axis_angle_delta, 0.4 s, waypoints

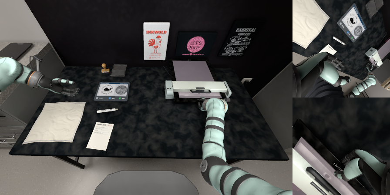R 585 -343 42, 97 -2 -25, -25 0 -97, 10, tips 13 28 104, 18 50 105, 3 51 105. L 472 305 281, 0 -100 1, 0 1 100, 30, tips 12 -18 104, 18 -61 105, 4 -61 105. Base. Head 0 48. Camera 105 2 676, 62 0 -79, 0 -100 0

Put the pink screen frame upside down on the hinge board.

right position: 0.0 0.0 0.0; rotation: -0.69 0.38 0.62 0.3; gripper: 0.0; thumb: 0.0 0.4 0.0; index: 0.0 -0.6 0.0; middle: 0.0 -0.6 0.0
left position: 0.0 0.0 0.0; gripper: 3.1; thumb: 0.0 0.0 0.0; index: 0.0 0.0 0.0; middle: 0.0 0.0 0.0
base: 0.0 0.1 0.0
head: -0.1 0.0
